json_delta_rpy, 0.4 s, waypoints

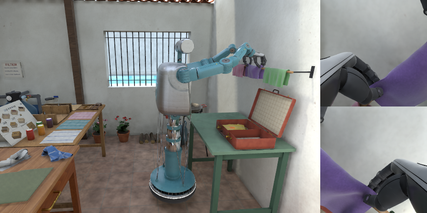R 709 -92 580, 38 1 -92, 92 1 38, 6, tips 15 33 124, 21 53 124, 4 56 125. L 707 96 578, 37 0 -93, -93 -1 -37, 6, tips 15 -35 124, 21 -56 125, 4 -56 125. Base. Camera -260 -1624 682, 8 96 -27, 100 -8 0

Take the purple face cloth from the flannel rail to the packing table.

{"right": {"position": {"x": 2.0, "y": -0.4, "z": 1.4}, "rotation": {"roll": -0.1, "pitch": 0.0, "yaw": 0.0}, "grip": 0.00, "thumb": {"thumb_x": 0.9, "thumb_y": 10.5, "thumb_z": -2.9}, "index": {"index_x": -0.2, "index_y": -4.2, "index_z": -1.5}, "middle": {"middle_x": 0.0, "middle_y": -5.0, "middle_z": -2.0}}, "left": {"position": {"x": 3.2, "y": 0.5, "z": 0.3}, "rotation": {"roll": 0.0, "pitch": 0.1, "yaw": 0.0}, "grip": 0.00, "thumb": {"thumb_x": 1.2, "thumb_y": -10.7, "thumb_z": -3.5}, "index": {"index_x": -0.3, "index_y": 6.6, "index_z": -1.7}, "middle": {"middle_x": 0.1, "middle_y": 3.0, "middle_z": -1.2}}, "base": {"forward": 0.0, "left": -0.1, "turn_left": 0.0}}
